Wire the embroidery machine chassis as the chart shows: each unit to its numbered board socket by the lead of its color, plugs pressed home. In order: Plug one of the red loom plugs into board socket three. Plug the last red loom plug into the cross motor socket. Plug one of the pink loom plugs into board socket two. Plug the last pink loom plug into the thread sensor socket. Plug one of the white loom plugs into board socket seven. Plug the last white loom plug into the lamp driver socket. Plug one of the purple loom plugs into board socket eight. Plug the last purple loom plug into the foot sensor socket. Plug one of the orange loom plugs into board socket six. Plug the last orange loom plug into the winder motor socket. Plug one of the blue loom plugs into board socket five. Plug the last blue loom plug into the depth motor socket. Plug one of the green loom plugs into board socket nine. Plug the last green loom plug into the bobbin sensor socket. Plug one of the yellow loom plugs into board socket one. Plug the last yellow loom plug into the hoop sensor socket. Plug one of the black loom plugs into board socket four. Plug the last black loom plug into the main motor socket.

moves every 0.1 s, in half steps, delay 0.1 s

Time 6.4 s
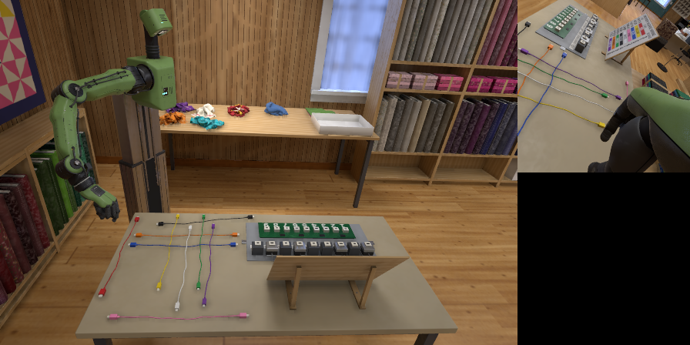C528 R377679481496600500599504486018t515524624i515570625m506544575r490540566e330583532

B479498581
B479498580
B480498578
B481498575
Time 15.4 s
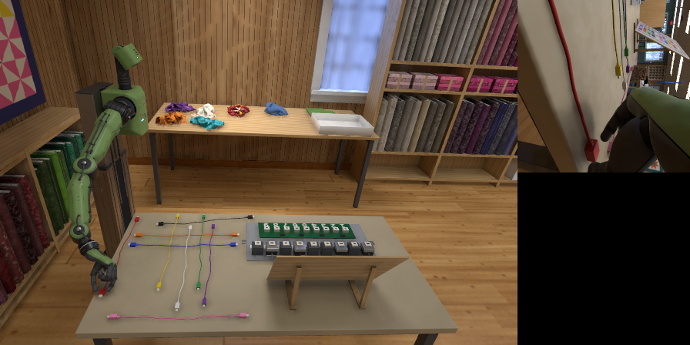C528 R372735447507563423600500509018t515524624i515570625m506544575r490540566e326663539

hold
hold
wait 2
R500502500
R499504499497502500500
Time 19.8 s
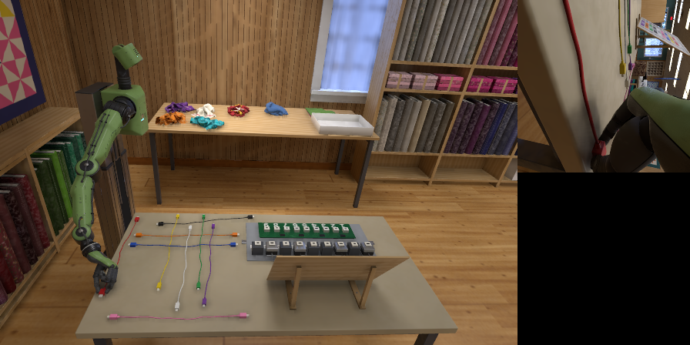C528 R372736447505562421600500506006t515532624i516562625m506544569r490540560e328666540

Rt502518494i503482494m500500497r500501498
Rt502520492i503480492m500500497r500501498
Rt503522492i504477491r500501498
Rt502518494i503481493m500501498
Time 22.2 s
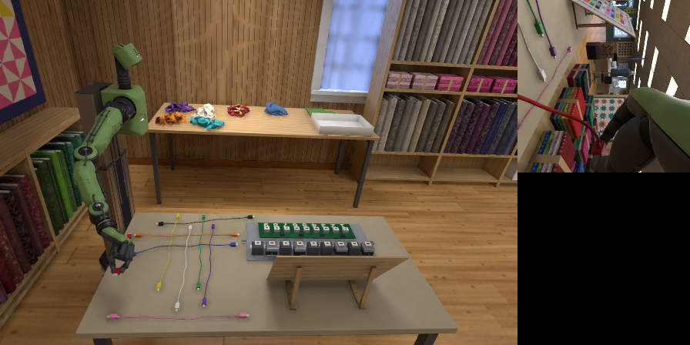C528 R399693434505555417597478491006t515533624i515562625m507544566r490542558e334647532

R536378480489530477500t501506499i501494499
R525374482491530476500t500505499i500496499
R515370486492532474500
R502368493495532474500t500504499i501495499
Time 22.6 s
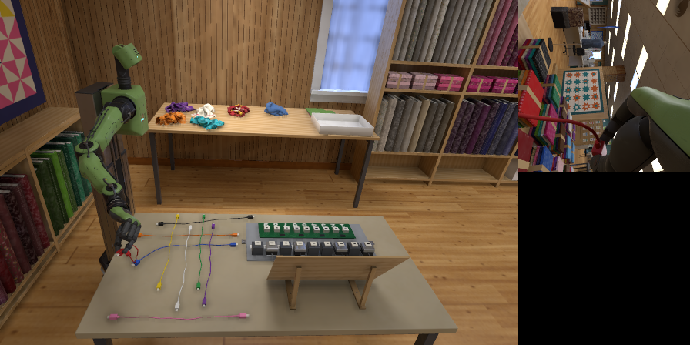C528 R406666429495549413587460472006t515533624i515562625m507544566r490542559e338640531

R490368498497534473500t501505499
R477366502499534470500t501504499
R464372509502534470500t501506498i501494498
R449376515505536470500t500505499i500495499
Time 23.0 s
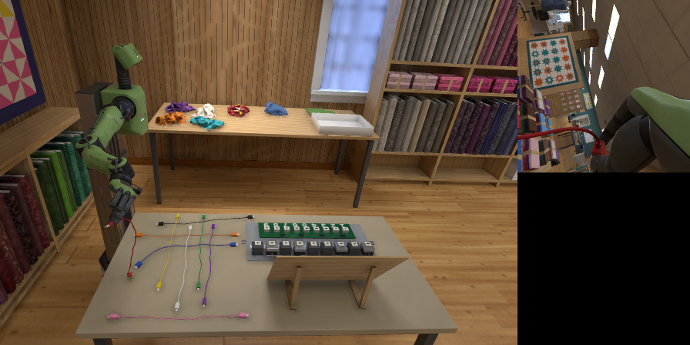C528 R404638429483550415567443453006t515532624i516562625m507544566r490542559e341635530

R437382524507536469500t500506498
R427392530508536468500t501507498i501493498m500500499r500500499
R418402536511536468500t501508498i501491498m500500498r500500498
R411412543515536467500t501509498i502490497
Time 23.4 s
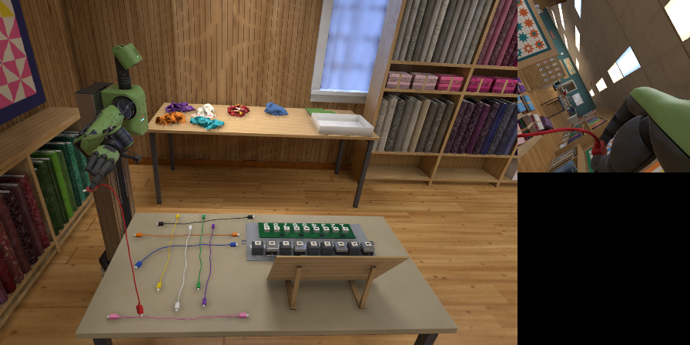C528 R391613433474560424537434435005t515533624i515562626m507544566r490542559e341627530

R405424548517534465500t501510497i502490497m500500498r500501498
R404438555518532467500t501511496i502489496
R403450558519530468500
R416466554519526471500t501511497
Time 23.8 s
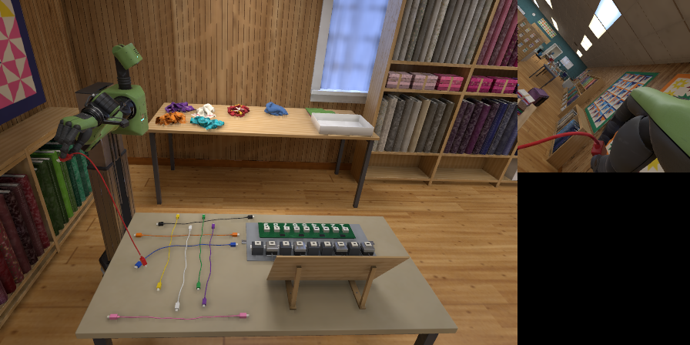C528 R371597444475576439502438422005t515533624i516561625m507545563r490543556e337621529

R435480545516518476500i501490497
R465492524509510489500
R488500508504504499500
R501502501501502501500t502509497i501492497m500501500
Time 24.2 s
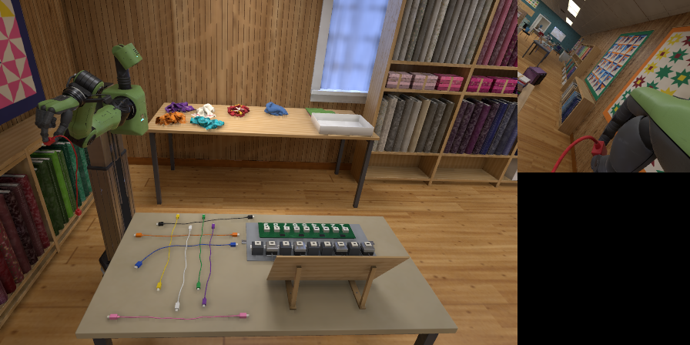C528 R357591453482585451481448416005t515533624i516561625m507545563r490543556e334618529

Rt501505499i500495499
Rt501504499i500496499m500500501r500499501
Rm500499502r500499502
Rm500499503
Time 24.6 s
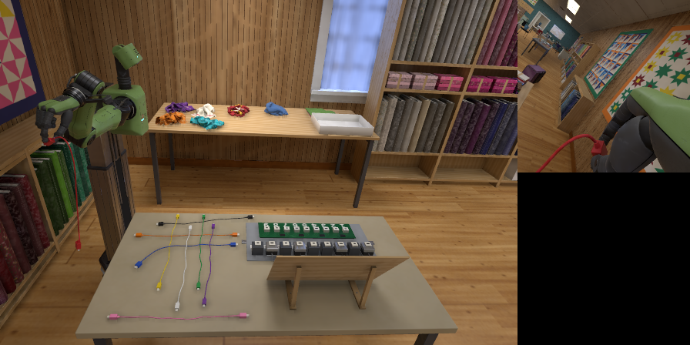C528 R357592454481586452481449416006t515532624i515562626m507545563r490543556e334618529

R500500500r500499502
hold
Rt501506498i501494498
Rt501510497i501491497m500500499r500501499
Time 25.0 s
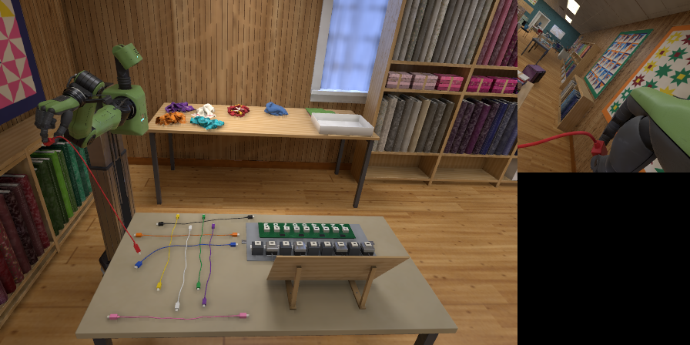C528 R357592453481586452480449416006t515532624i515562626m507544566r490542559e334618529

Ri501490497m500501498r500501498
Rt501510497
Rm500501498
Rr500501499
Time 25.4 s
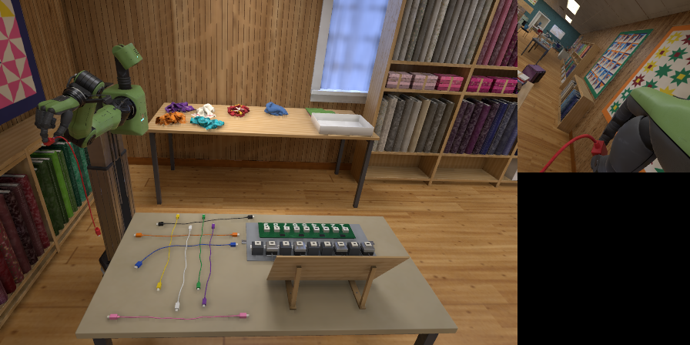C528 R357592454481586452480449416005t515533624i515561625m507545564r490543557e334618529

hold
hold
hold
hold
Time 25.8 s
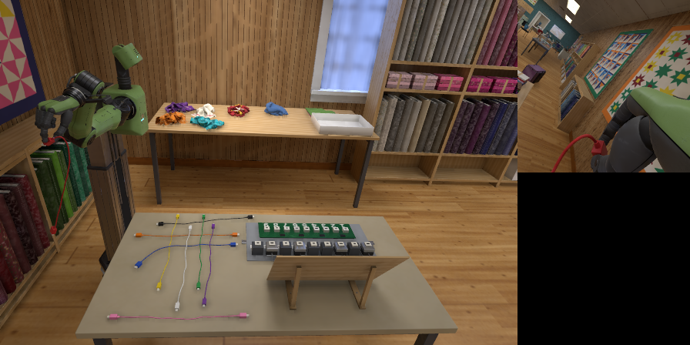C528 R357592454481586452480449416005t515533624i515561625m507545563r490543556e334618529

hold
hold
hold
hold
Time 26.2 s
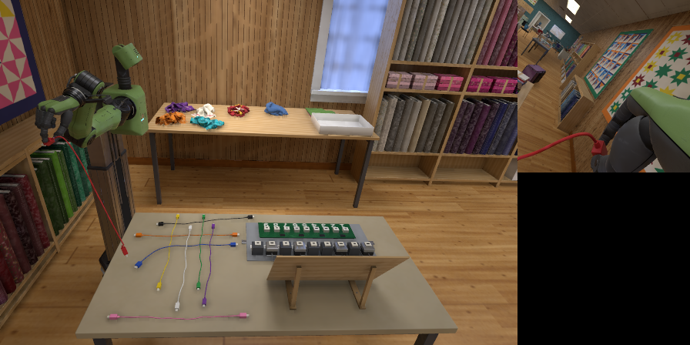C528 R357592454481586452480449416005t515533624i515561625m507545563r490544556e334618529

hold
hold
hold
hold
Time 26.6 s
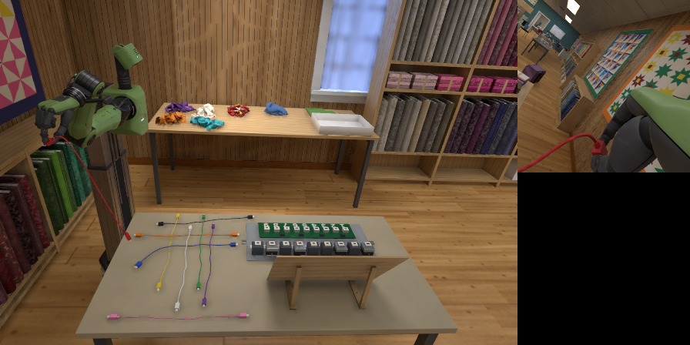C528 R357592454481586452480449416005t515533624i515561625m507545563r490544556e334618529

hold
B500500506
B501500519
R504500502 B502500534
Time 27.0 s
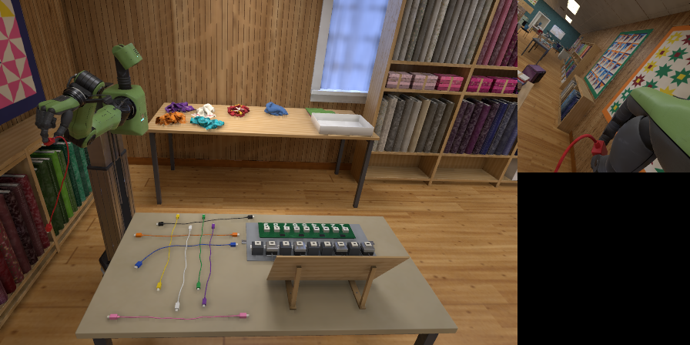C528 R358592454481586452481449416005t515533624i515561625m507545563r490544556e334618530

R508500503 B502500547
B503500557
R504498504 B503500566
B503500571
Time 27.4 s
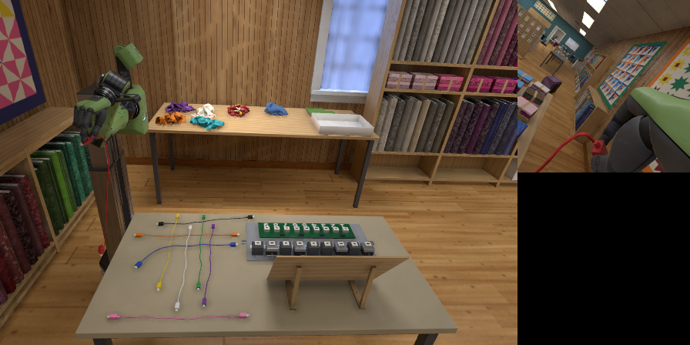C528 R386592461488586450492449414005t515533624i515561625m507545563r490544556e352618533

B504500573
R501498501500500500500 B504500571
B503500568
B503500561
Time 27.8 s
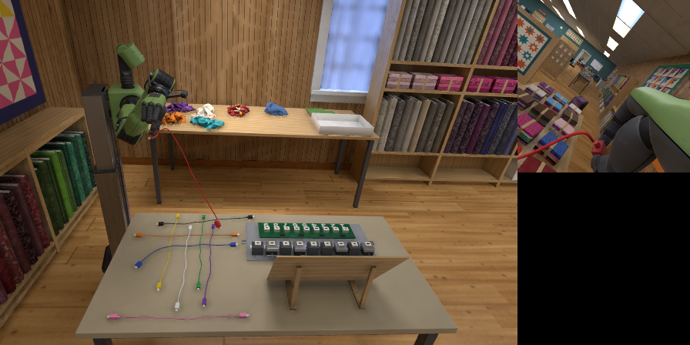C528 R429592481499585448511449415005t515533624i515561625m507545563r490544556e380618544

B503500551
R496498498 B502500540
B501500527
R494498497 B501500512
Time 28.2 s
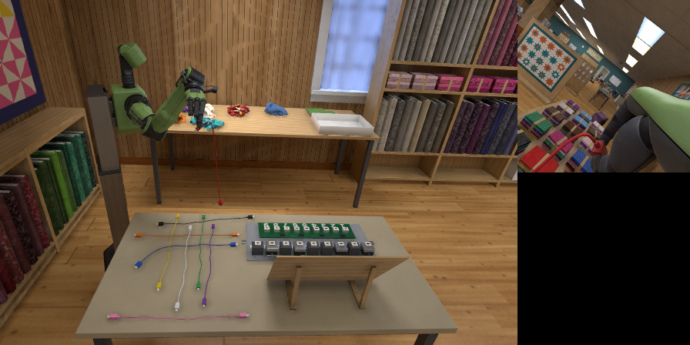C528 R457592502507585449525448418005t515533624i515561625m507545563r490544556e399618556

R493498496 B503500502
B509500499
B516500499
B523500500
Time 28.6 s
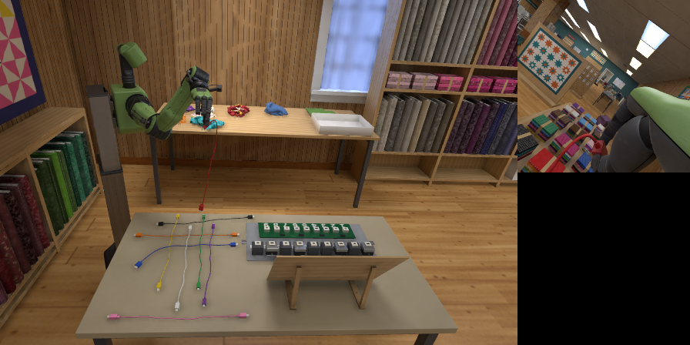C528 R460592504509586449526449418005t515533624i515561625m507545563r490544556e402618558

B530500501
B537500501
B544500501
B549500501
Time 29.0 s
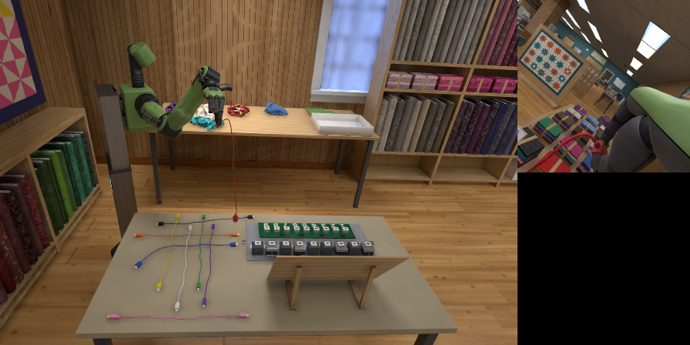C528 R472592511509586449526449418005t515533624i515561625m507545563r490544556e413618564

B554500501
B558500501
B563500501
B566500501
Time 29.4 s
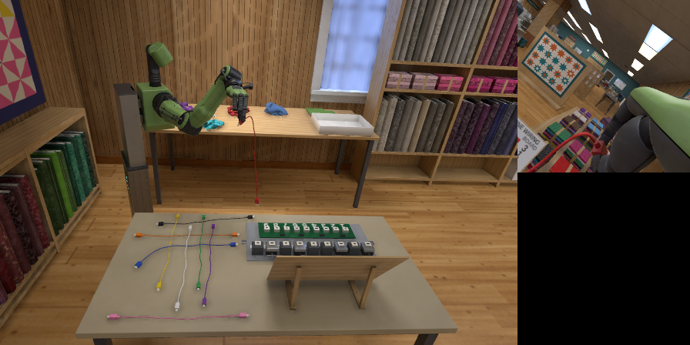C528 R496592524509586449526449418005t515533624i515561625m507545563r490544556e440618579

B568500500
B570500500
B571500501
B572500501
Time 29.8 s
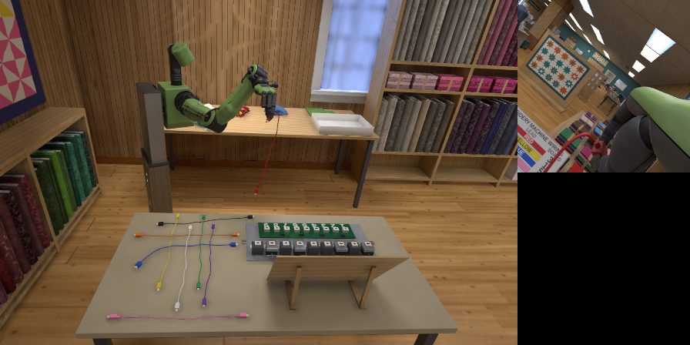C528 R519592537509586449527449418005t515533624i515561625m507545563r490544556e460618590

B571500501
B570500501
B567500501
B565500500
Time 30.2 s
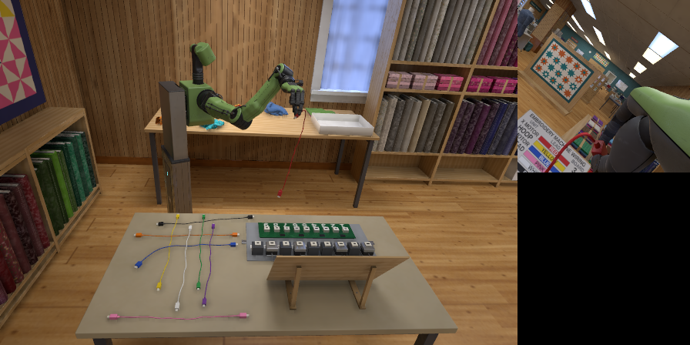C528 R547592553509586449527449418005t515533624i515561625m507545563r490544556e487618606

B561500500
B557500501
B553500501
B547500500
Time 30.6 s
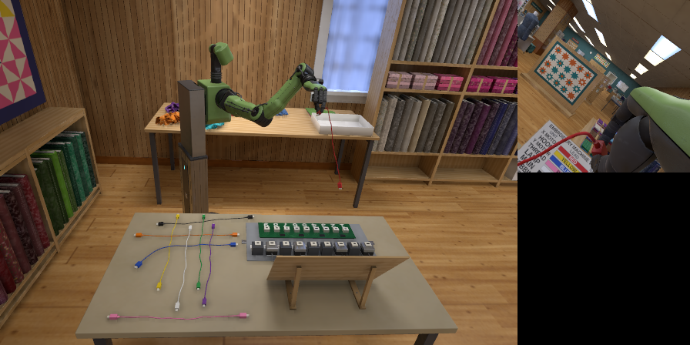C528 R571592567509586449527449418005t515533624i515561625m507545563r490544556e511618619

B541500500
B535500500
B528500500
B521500500
